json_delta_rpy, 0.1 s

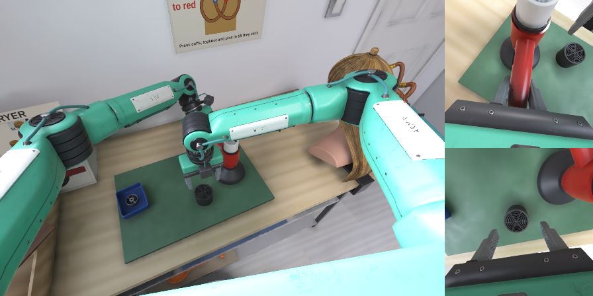R 471 -6 118, 0 0 -100, 22 -98 0, 78. L 639 -43 107, -46 -35 -82, -61 79 1, 31. Base. Head -9 49. Camera 133 -12 660, 64 -10 -76, -15 -99 0

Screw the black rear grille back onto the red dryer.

{"right": {"position": {"x": -0.9, "y": 1.3, "z": -10.0}, "rotation": {"roll": 0.2, "pitch": 0.1, "yaw": 5.5}}, "left": {"grip": 0.00}}
